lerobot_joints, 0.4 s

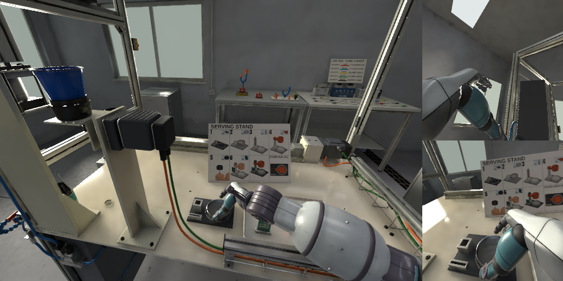R joints 82 36 -71 110 31 -55 94, 734 70 52, 4 60 -80, 100 -8 -1, 64, tips 21 0 153, 22 115 155, 9 54 93. L joints 139 119 -40 135 -124 72 -98, 294 620 769, 93 27 -25, 0 -68 -73, 119, tips 21 14 152, 30 -130 154, 6 -130 154. Torso joints 427. Base. Head 10 27. Camera 230 16 599, 88 15 -45, 17 -98 0
{"right_j1.pos": 82.2, "right_j2.pos": 36.1, "right_j3.pos": -70.9, "right_j4.pos": 110.2, "right_j5.pos": 31.0, "right_j6.pos": -55.5, "right_j7.pos": 93.6, "right_grip.pos": 54, "right_thumb_x.pos": 21.5, "right_thumb_y.pos": 0.5, "right_thumb_z.pos": 153.3, "right_index_x.pos": 21.7, "right_index_y.pos": 115.2, "right_index_z.pos": 154.8, "right_middle_x.pos": 8.6, "right_middle_y.pos": 54.2, "right_middle_z.pos": 92.7, "left_j1.pos": 139.1, "left_j2.pos": 119.0, "left_j3.pos": -39.7, "left_j4.pos": 134.9, "left_j5.pos": -124.5, "left_j6.pos": 72.5, "left_j7.pos": -98.3, "left_grip.pos": 100, "left_thumb_x.pos": 21.4, "left_thumb_y.pos": 13.5, "left_thumb_z.pos": 151.9, "left_index_x.pos": 29.9, "left_index_y.pos": -129.6, "left_index_z.pos": 153.6, "left_middle_x.pos": 5.8, "left_middle_y.pos": -130.1, "left_middle_z.pos": 154.5, "t1.pos": 426.8, "forward.pos": 0.0, "left.pos": 0.0, "turn_left.pos": 0.0, "pan.pos": 10.0, "tilt.pos": 27.0}

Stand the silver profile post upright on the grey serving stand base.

{"right_j1.pos": 84.7, "right_j2.pos": 43.7, "right_j3.pos": -68.9, "right_j4.pos": 113.1, "right_j5.pos": 38.8, "right_j6.pos": -52.9, "right_j7.pos": 90.1, "right_grip.pos": 34, "right_thumb_x.pos": 21.5, "right_thumb_y.pos": 17.5, "right_thumb_z.pos": 153.3, "right_index_x.pos": 21.7, "right_index_y.pos": 98.0, "right_index_z.pos": 154.9, "right_middle_x.pos": 8.7, "right_middle_y.pos": 54.3, "right_middle_z.pos": 92.3, "left_j1.pos": 139.0, "left_j2.pos": 118.9, "left_j3.pos": -39.5, "left_j4.pos": 134.8, "left_j5.pos": -124.5, "left_j6.pos": 72.6, "left_j7.pos": -98.3, "left_grip.pos": 100, "left_thumb_x.pos": 21.4, "left_thumb_y.pos": 13.5, "left_thumb_z.pos": 151.9, "left_index_x.pos": 29.9, "left_index_y.pos": -129.5, "left_index_z.pos": 153.6, "left_middle_x.pos": 5.8, "left_middle_y.pos": -130.1, "left_middle_z.pos": 154.5, "t1.pos": 426.0, "forward.pos": -0.1, "left.pos": 0.2, "turn_left.pos": 0.0, "pan.pos": 10.0, "tilt.pos": 27.0}
